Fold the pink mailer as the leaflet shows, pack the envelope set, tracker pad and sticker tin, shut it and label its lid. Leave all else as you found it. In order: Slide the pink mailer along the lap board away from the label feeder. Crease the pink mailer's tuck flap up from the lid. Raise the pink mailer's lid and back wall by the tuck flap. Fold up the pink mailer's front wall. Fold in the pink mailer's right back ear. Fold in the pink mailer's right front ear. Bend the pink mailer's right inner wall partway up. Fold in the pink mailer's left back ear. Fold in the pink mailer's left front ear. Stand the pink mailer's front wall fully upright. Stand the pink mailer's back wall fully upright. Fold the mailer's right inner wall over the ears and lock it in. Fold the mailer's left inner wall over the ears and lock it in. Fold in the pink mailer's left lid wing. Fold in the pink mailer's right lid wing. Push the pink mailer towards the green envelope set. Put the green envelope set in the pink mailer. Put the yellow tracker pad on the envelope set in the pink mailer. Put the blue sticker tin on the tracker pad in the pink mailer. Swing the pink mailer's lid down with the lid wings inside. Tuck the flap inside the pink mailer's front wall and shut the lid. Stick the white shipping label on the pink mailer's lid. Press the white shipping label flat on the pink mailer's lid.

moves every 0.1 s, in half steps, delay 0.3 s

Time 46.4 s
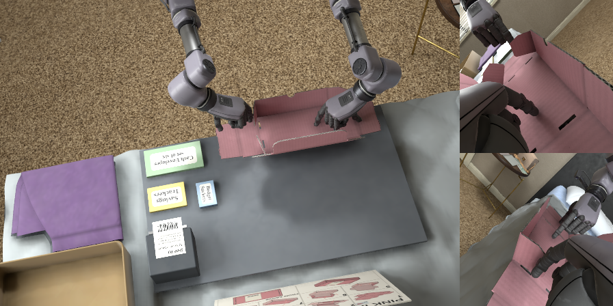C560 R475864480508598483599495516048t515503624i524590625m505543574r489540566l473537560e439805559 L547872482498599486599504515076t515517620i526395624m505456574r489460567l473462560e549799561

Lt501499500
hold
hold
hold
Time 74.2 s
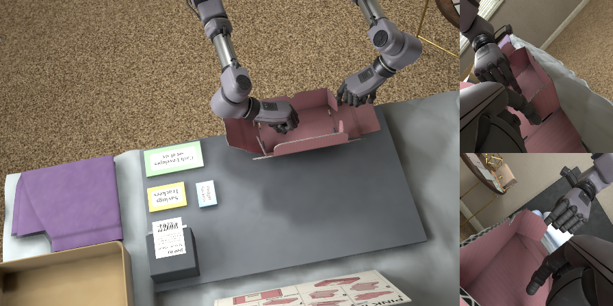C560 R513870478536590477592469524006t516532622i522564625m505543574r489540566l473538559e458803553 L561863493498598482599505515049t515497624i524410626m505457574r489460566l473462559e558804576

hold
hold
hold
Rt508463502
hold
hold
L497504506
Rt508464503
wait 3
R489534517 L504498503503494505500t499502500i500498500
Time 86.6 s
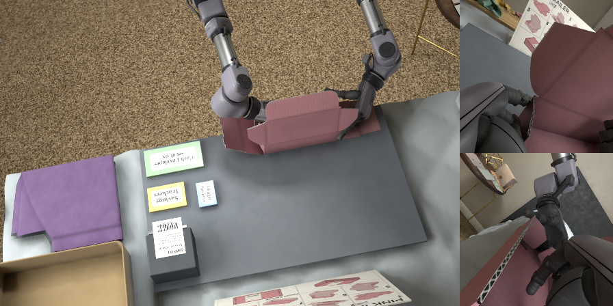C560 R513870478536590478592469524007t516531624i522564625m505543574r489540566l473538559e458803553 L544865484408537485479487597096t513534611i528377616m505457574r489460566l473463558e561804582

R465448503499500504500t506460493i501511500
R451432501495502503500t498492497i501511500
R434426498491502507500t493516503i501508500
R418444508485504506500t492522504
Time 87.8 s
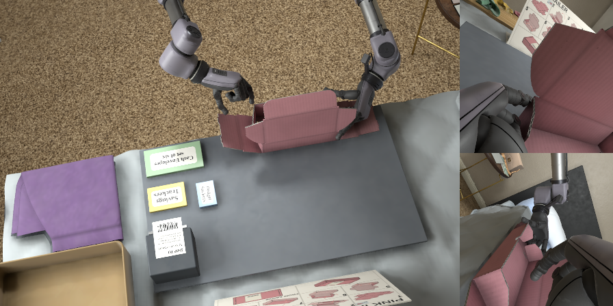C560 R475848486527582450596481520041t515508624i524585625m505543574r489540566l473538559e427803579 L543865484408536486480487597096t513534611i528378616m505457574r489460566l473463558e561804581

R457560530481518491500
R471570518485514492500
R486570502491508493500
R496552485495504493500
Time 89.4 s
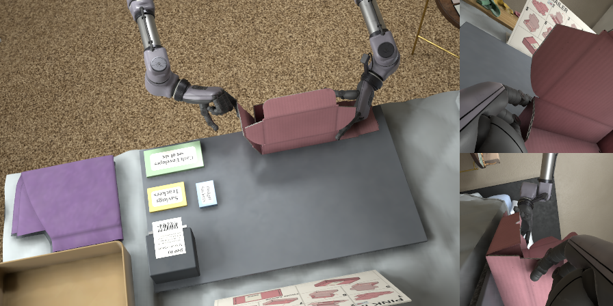C560 R470858480548564440587457524040t515508624i524584625m505543574r489540566l473538559e410799572 L543865484408536486480487597096t513532613i528378617m505457574r489460566l473463558e561804582

R529494470524476504500i500501501 Lt500501499i499504502
R519498479518484503500
hold
R500502502 Lt500502499
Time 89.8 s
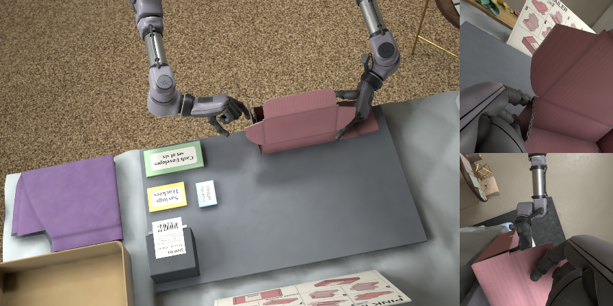C560 R477857474559572463581452534040t515508624i524584625m505543574r489540566l473538559e418801556 L543865484408536486480487597094t514526617i528378616m505457574r489460566l473463559e561804581

Lt501500500i499504502
Lt500499501i499505503
Ri500502499 Lt500498501
hold
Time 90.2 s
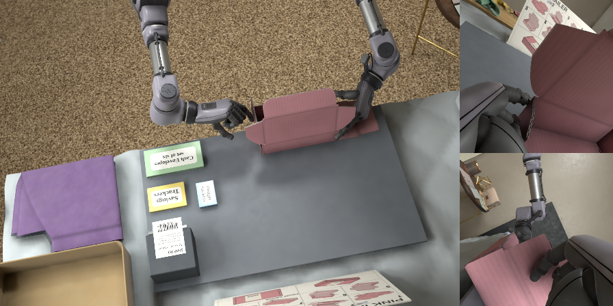C560 R479856472560574470579451536040t515508624i524584626m505543574r489540566l473538559e422801549 L542865484408536486480487597096t513531614i528379617m505457574r489460566l473463558e561804581

Li500501500
hold
Lt501499501i500501501
Ri500502500 Li500505503
Lt501497502
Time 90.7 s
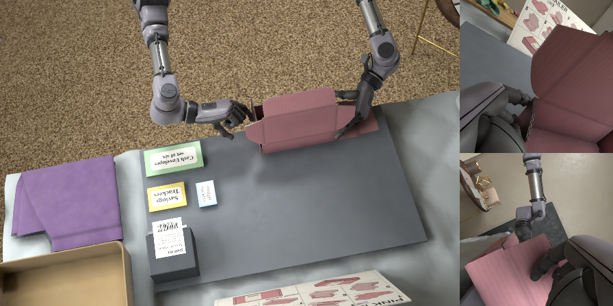C560 R479856472560574470579451536040t515508624i524584625m505543574r489540566l473538559e422801549 L542865484408536486480487597096t513531614i528380617m505457574r489460566l473463558e561804581

Lt501496502
Lt501496503
hold
hold
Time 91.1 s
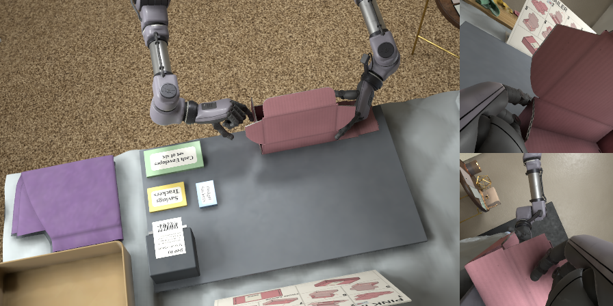C560 R479856472560574470579451536040t515508624i524585625m505543574r489540566l473538559e422801549 L542865484408536486480487597096t513530614i528380617m505457574r489460566l473463558e561804581

Lt500505497i500500501
Lt500507496
hold
Li500503502
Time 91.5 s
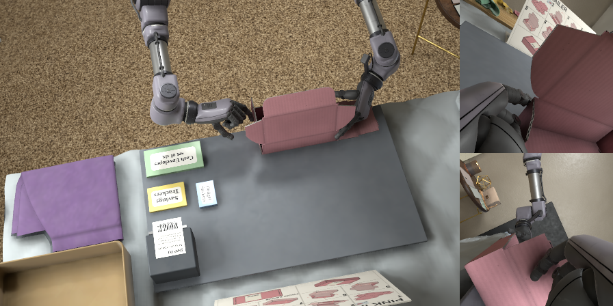C560 R479856472560574470579451536040t515508624i524585625m505543574r489540566l473538559e422801549 L542865484408536486480487597091t514525618i527380617m505457574r489460566l473463558e561804581

Ri500501500 Li500504502
R506498499502498500500t500503500i500496500 Lt500504497i500503501
R521496493506494503500t499507500i499492500
R529494492506494501500t500510500i499490500
R531498498505496497500t500510500i500495500 Lt501497502i500502501
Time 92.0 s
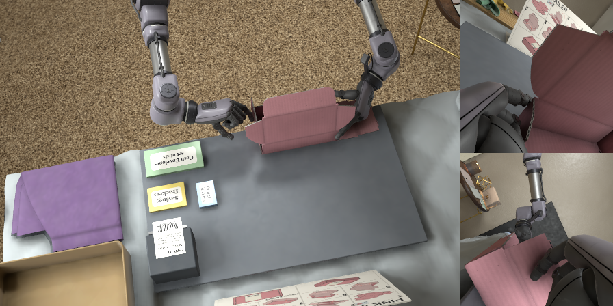C560 R479856472560574470579451536040t515508624i524585625m505543574r489540566l473538559e423801548 L542865484408536486480487597096t514529615i528380617m505457574r489460566l473463558e561804581

R529500506503496492500t500501500i499496500 Lt501494504i499505503
R531500509501496490500t500501500 Lt501495504
R533502509t500498500i500503501
R535506509t500505500i500502501r500500499 Lt501499501
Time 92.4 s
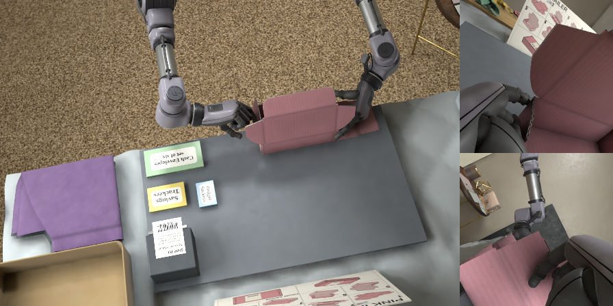C560 R484855471561575474578449537025t515518624i523573625m505543574r489540566l473538559e427801546 L542865484408537486480487597096t513533612i527380617m505457574r489460566l473463558e561804581

R533510511499502506500t500503500i501510502r500499500 Lt501504498
R527514512497508518500i501511502 Lt501505497
R516518513496514530500i501511502r500500501
R512522512495516534500 Lt501503498i500500501
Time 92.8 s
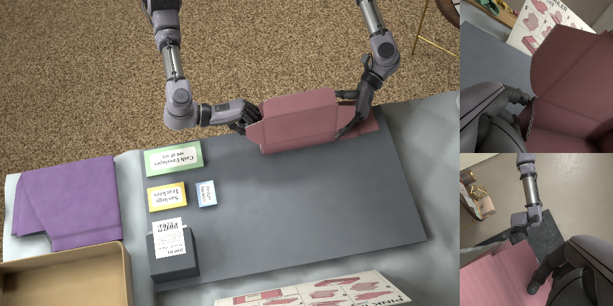C560 R490855472564573476575446538020t515518624i522564623m505543574r489540566l473538559e431802545 L542865484408536487481487597093t514526617i528380617m505457574r489460566l473463558e561804581

R509522509495518534500i500504501 Lt501500500i500502501
R509522509495518534500t500502500i500500501 Lt501498501i500502501
R507522509495516534500t500507499i499493499m500500499r500500498l500500499 Lt500497502
R504520513495514532500t500508499i499490498m500500497r500500497l500500497 Li500499500
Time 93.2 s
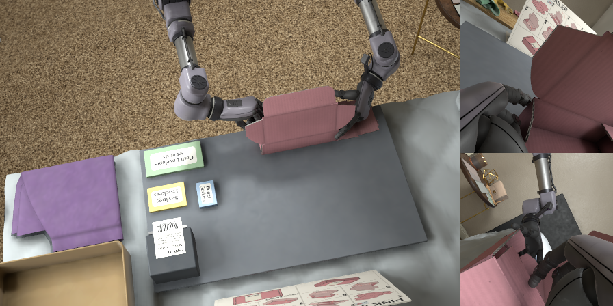C560 R494859474549582470586461533024t515521624i523576626m505543574r489540566l473538559e437804553 L542865484408536486480487597096t514530614i527380617m505457574r489460566l473463558e561804581

R501516510496510524500t501509499i499491498r500500497 Li501496497
R501510510498506512500t503507499i500494499m500500497r500500497l500500497 Lt500499501i501495497
Rt504506500i500497500m500500497r500500497l500500498 Lt501494503i500501500
Rt503504500i500499500m500500497l500501498
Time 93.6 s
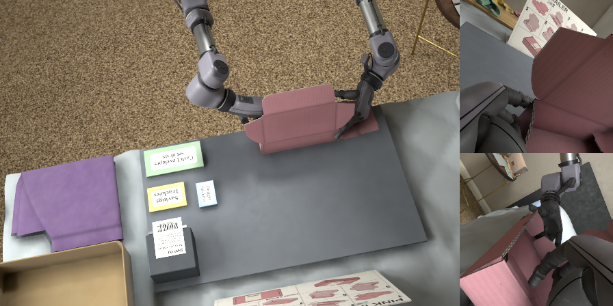C560 R494863475526589462595482524021t514522624i523574626m505543573r489540565l473538558e448805562 L542865484408536486480487597096t514530615i527381618m505457574r489460566l473463558e561804582

R497506506t502503500i500501500r500501499l500501499 Lt501496502
R495508505t503512497i500493498l500501500 Li500502501
R493510505t503514497i499490498 Li500502502
R491512505t503514497i499489498 Li500503502
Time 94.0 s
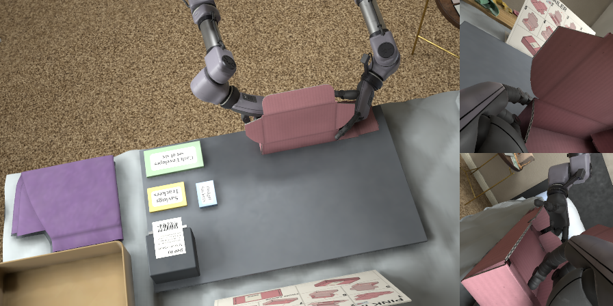C560 R494863475520590461597487522020t514522624i523571625m505544569r489540561l473538555e451805564 L542865484408537487481487597095t514528615i528380617m505457574r489460566l473463559e561804581

R491514507t503514497i499489498r500500499
R489514506t503514497i499489497 Li500500501
R489514506t503514497i499488497l500500499 Li500499500
Rt503514496i499487496m500500499 Li500499500
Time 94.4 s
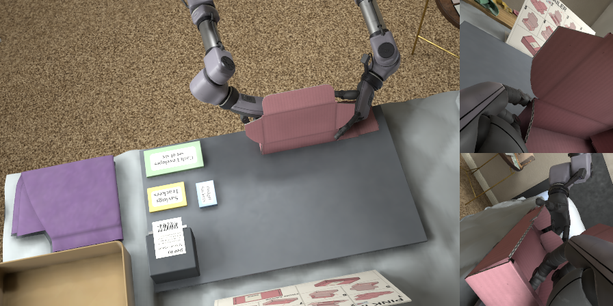C560 R493864475520590461597488522014t514526623i522569625m505543568r488541561l473539555e450805563 L542865484408537487481487597095t514528615i527380618m505457574r489460566l473463559e561804581

Rt503514496i499487496
Rt503515496i499487496r500501499 Li500502501
Rt503516495i499486495m500501499l500500499 Li500501501
Rt504518495i499484495 Li500499499
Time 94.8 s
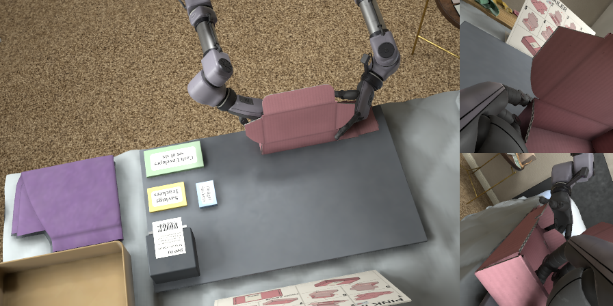C560 R492866475520590460597488522006t514533623i522564624m505543568r488541560l473539554e449805563 L542865484408536487481487597096t514529615i528379617m505457574r489460566l473463559e561804581

Rt504519494i499483494m500501499r500500499l500501499
Rt504520493i499481493m500500499 Li500501501
hold
Rt504522492i498479492m500500499r500500499l500500499 Li499505503
Rt504523491i498479491m500500499
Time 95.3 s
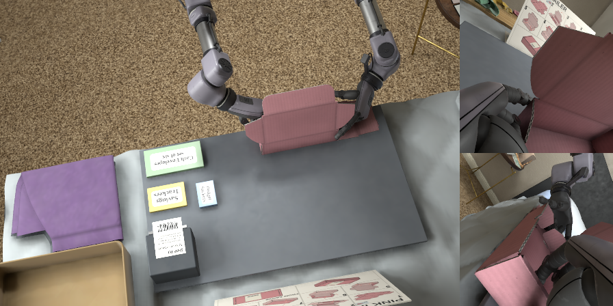C560 R492866475520590460597487521005t514533623i522563624m505544566r488542559l473539553e449805563 L542865484408537487481487597096t514528615i528379617m505457574r489460566l473463559e561804581

Rt504524490i498478491m500500498r500501499 Li499506504
Rt505525489i498477490r500501499
hold
Rt505526489i498476489r500500499l500501499 Li500501500
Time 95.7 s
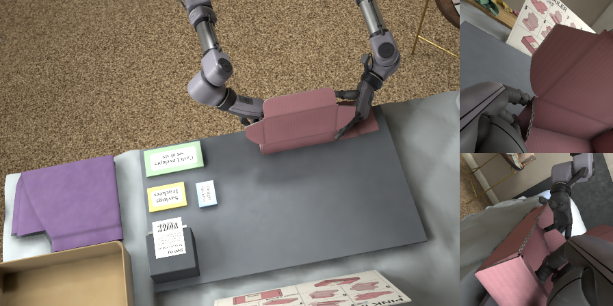C560 R492866475520590460597487521005t514533623i522563624m505544565r488542558l472539552e449805563 L542865484408536487481487597096t514528615i528379617m505457574r489460566l473463558e561804581

Li500497498
Li501495497
R497506506501496494500
R495504507502490484500 Li501495497
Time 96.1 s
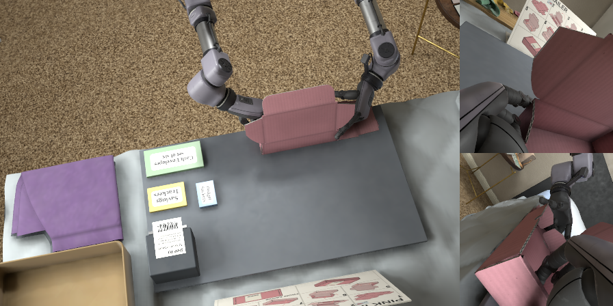C560 R492866475520590460597487521004t514534623i522563624m505544564r488543557l472540551e449805563 L543865484408536486480487597095t514528616i527380618m505457574r489460566l473463558e561804581

R493504507504486474500
R493502507506484471500 Li500503502
R493500507506486471500
R495498505506486475500
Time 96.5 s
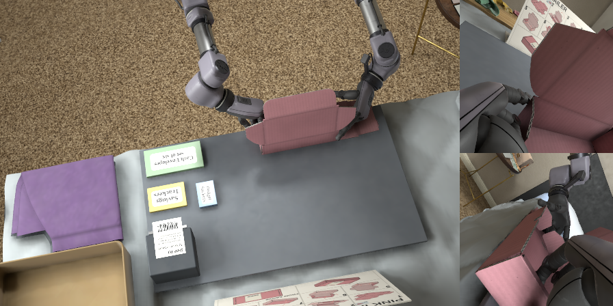C560 R491866475528588462595480525004t514534623i522562624m505544564r488543556l472540551e443805560 L542865484408536487481487597096t514528616i528375614m505457574r489460566l473463558e561804581

R497498504505490481500 Li500504503
Rt504523490i498481491m500501499 Li499507504
Li499508505
Li499511506
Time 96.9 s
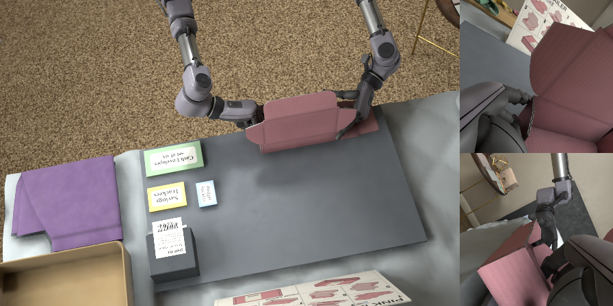C560 R491865475545583467588465531000t514537622i522559624m505544564r488543556l472540551e437805555 L542865484408537487481487597096t514528616i528376615m505457574r489460566l473463558e561804581

Li499512506
Li499507504
Li500503501
hold
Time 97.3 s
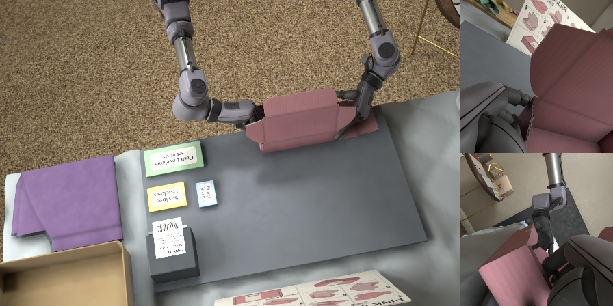C560 R490865475549582469586461532000t514538621i521558623m505545563r488543556l472540551e436804553 L543865484408536487481487597094t514528616i527380618m505457574r489460566l473463558e561804581

R505500505499502504500t503515494i499487494
R507500505498506516500t503511496i500491496 Li500498499
R509502505496510524500t502508498i499494498 Li500501501
R509504505496512528500t502507498i500496498 Li499503502
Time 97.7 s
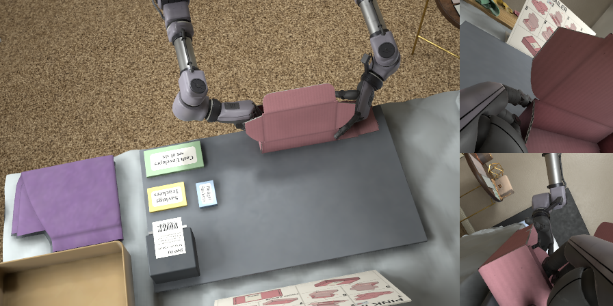C560 R490865475549582469586461532000t514539621i521558623m505545563r488543556l472540551e436804553 L543865484408536486481487597093t514528616i527383619m505457574r489460566l473463558e561804581

R507508505496512526500t502506498i500498499
R508510503497510522500t501505499i501500500 Li500503502
R506514503498508516500 Li500502501
R503516505499504508500i500501500
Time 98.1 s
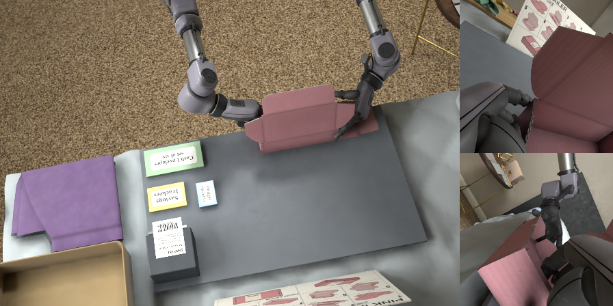C560 R491866475534587464593475527000t514537622i521557623m505545563r488543556l472540551e442805559 L542865484408536487481487597094t514528616i527381618m505457574r489460566l473463558e561804581

R501520504t502504499i500498499
R501524504i500499499
R501524504502500502500t502504499i500499500
Rt502504499
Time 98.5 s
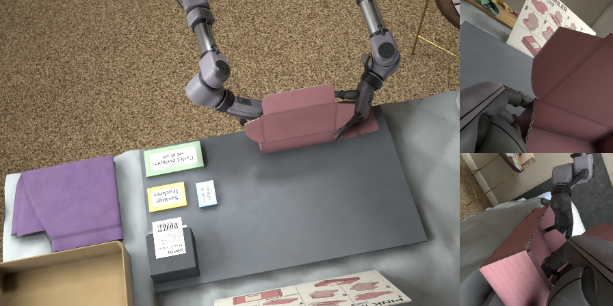C560 R491867475522589461597486522001t514536623i521558623m505546561r488543556l472540551e448805563 L543865484408536486480487597094t514528616i527381618m505457574r489460566l473463558e561804581

R499522506
hold
hold
hold
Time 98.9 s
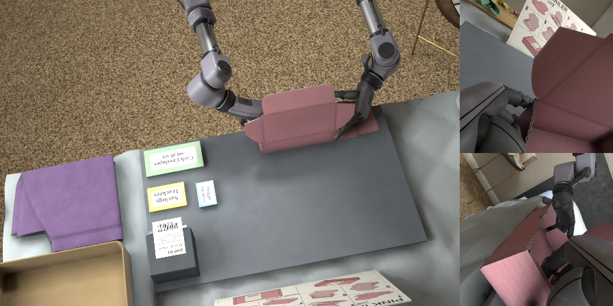C560 R491867475521589460597487522002t514534623i521557623m505546560r488543556l472540551e448805563 L543865484408536486480487597094t514528616i527381618m505457574r489460566l473463558e561804581

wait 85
R499502504500500500500
hold
Rt501507499i500498500
hold
hold
R500500502t501508498i500497499
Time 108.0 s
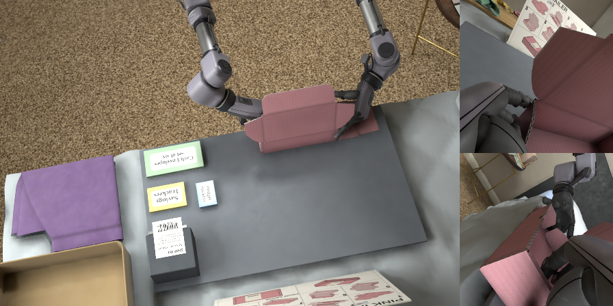C560 R491867475520589460597488522002t515534623i521557623m505545562r488543556l472540551e448806563 L543865484408536486480487597094t514528616i527381618m505457574r489460566l473463558e561804581

hold
R500502502t501508498i500496499
hold
R500500502
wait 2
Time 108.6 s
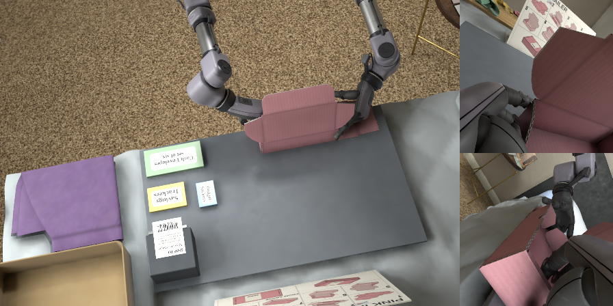C560 R491867475520589460597488522001t515535624i521557624m505545562r488543556l472540551e448806563 L543865484408536486480487597094t514527616i527381618m505457574r489460566l473463558e561804581

hold
L497510510t501493504
Rt501504499i500498499 L508504511t501478509i498521509m500500499r500500499l500499500
Rt500499500i500501500 L524498514m500500498r500500498
L544490515500500502500t500483506i498521508r500500497l500499499
R500500502 L556484514498502500500t502483506i499515505m500500498
R492498501t500499500i500501500 L551484512492510489500t501490503i500506501m500500498l500500499
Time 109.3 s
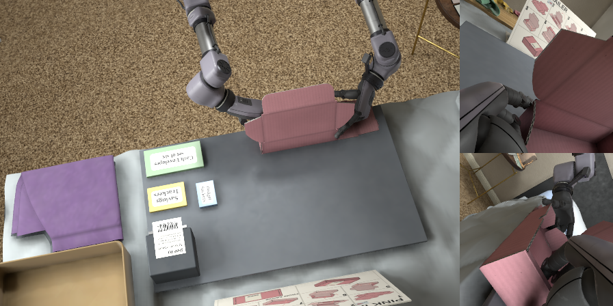C560 R491867475521589460597488522001t515536624i521557624m505545562r488543556l472540551e448806563 L543865485408536487481486597087t514523619i527384620m505457573r489460566l473463558e562804582

R486490500502500500500t500498500i500502500 L540486514485516476500t501491502i500504500r500499499l500500499
R487466504 L528488514481520467500t500501500i501492498m500500503r500500503l500500502
R495440507 L522492517479522465500t500499499i501492498
R501434510 L520492517477522464500t500497499i501496498
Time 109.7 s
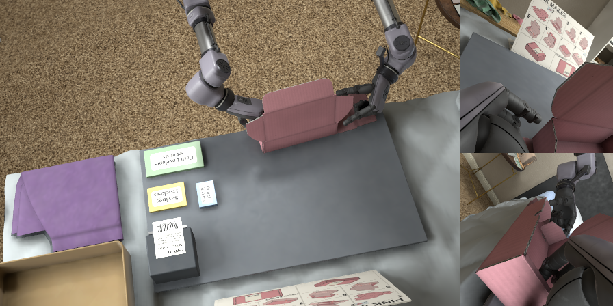C560 R490866475521589460597487522003t515534624i522559624m505545562r488543556l472540551e448806563 L554862488409540489484491598057t515505625i525408628m505457571r489460563l473462557e569804584

R507438509t500498500i500501500m500499502r500499502l500499502 L518492517475522464500t500492499i500504498
R519460509502500498500i500502501m500498506r500499505l500499504 L516494516475522464500t500491499
R535482507505498495500t500498500i500503501m500498507r500499505l500499504 L513496518475524464500t500497500i500502498
R556496504511496492500m500499507r500499506l500499505 L514494516475524464500t500497500i500503499
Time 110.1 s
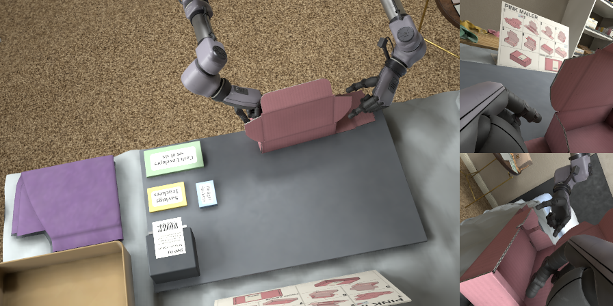C560 R489855477520590461597487522005t515532624i522560624m505545563r488543556l472540551e447806566 L559861491421561494500509600053t515500625i525407628m505457574r489460566l473462559e572803587

R572500507516494488500i500502501m500500506r500499505 L512494516475522464500t500498500i500504500
R568504506516494486500t500499501l500499503 L511496518473522464500i500504500
R548514503514496488500l500499502 L509498520473520466500t500494500i500507500
R531536496514496488500 L507498521473520466500t500482499i498518499m500500497r500500497l500500498
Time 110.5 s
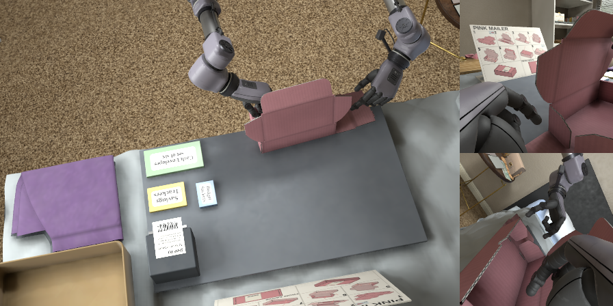C560 R498851479525591467596482523008t515530624i522563625m505543571r489541563l473539557e453805566 L563860495439579493521524595045t515494625i524411626m505457574r489460566l473462559e572803592

R521558493512496490500 L507498519475520466500t499500500i500501500m500500501r500500501l500501500
R513570492507498493500 L507498519473520466500m500500501r500500501
R509572495r500500501 L507500521473520466500l500500501
R504560501 L507502523473520466500t500504500
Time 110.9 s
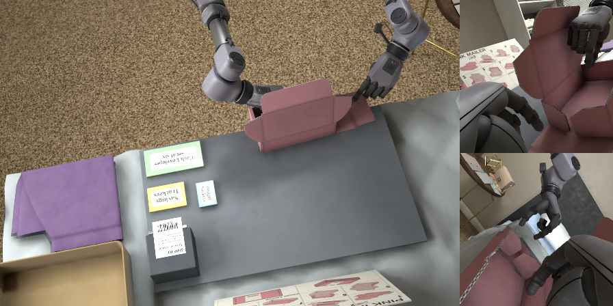C560 R508856479534591477593471524009t514529625i522564626m505543574r489540565l473538559e458804560 L565860499460590484541534585027t515483624i523424625m505456573r489460565l473462558e572803598

R499546504 L507504523473520464500
R499534504 L507506523475520464500
R499536510t501497500 L507506523475520462500
R500532512t503491502 L506506525475518464500
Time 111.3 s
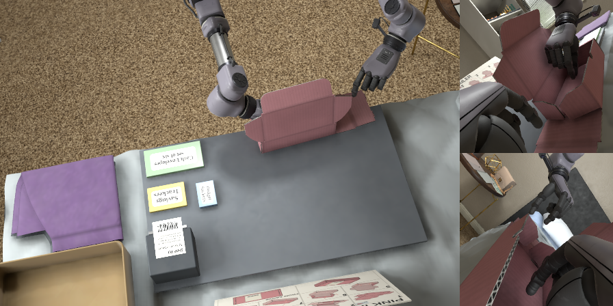C560 R510869479536591479592468523009t514530625i522564626m505543574r489540566l473538559e457804553 L568860503480593470562536570040t515492625i524416626m505457574r489460566l473462559e570803605

Rt504485504 L506508527475520462500
Rt504480506 L504510527477520462500
Rt505477507 L504512527477520462500
Rt505474507 L502512527477522464500
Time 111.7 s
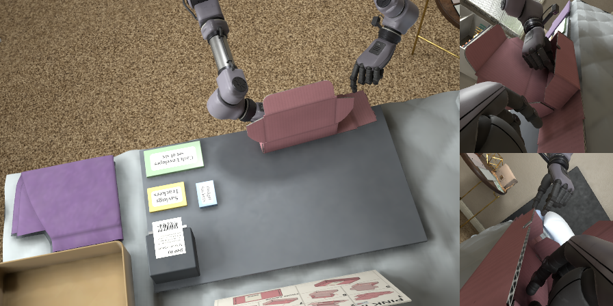C560 R510872478537590478592468524000t513543619i522564626m505543574r489540566l473538559e457803552 L570861506500589455579528554041t515492625i524416626m505457574r489460566l473462559e567802612

Rt506471507 L504512529477522462500
R498522512t506468507 L502512525481520467500
Rt506465507 L501510522482516471500
Rt506463506 L500508516487512480500
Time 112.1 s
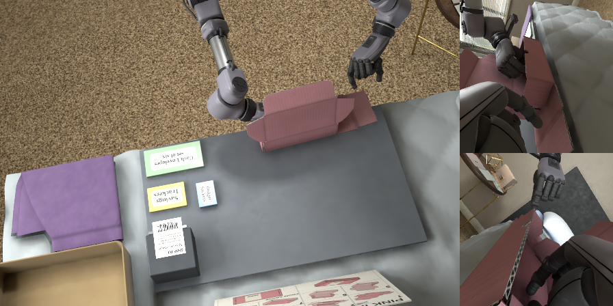C560 R510871478537590478592468524000t514543620i522564626m505543574r489540566l473538559e457803552 L571863511514578439592512537041t515492625i524416626m505457574r489460566l473462559e564801619

Rt506461505 L500506514492508487500
Rt506460504 L498506512494506489500
Rt506459504 L499504510495506491500
Rt505458504 L497502508497504493500
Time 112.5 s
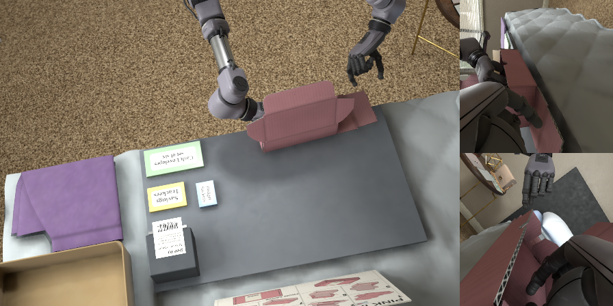C560 R511871478537590478592468524000t515540621i522564626m505543574r489540566l473538559e457803552 L572864514521567429596498527041t515492625i524416626m505457574r489460566l473462559e562800624

Rt506457503
Rt505457503 L497502506
Rt505456502
L495504507
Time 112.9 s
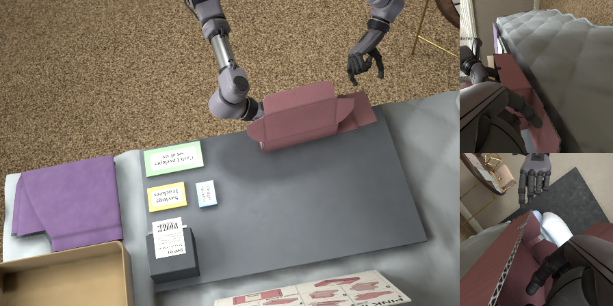C560 R511870478537590478592468524001t516538622i522564626m505543574r489540566l473538559e457803553 L572865514523563426597493524041t515492625i524416626m505457574r489460566l473462559e562799625

R488530514t506456502 L487518516494492499500
R488528514 L480534527488484496500
L480540523487482494500
L487538508487486492500
L494532483487490492500
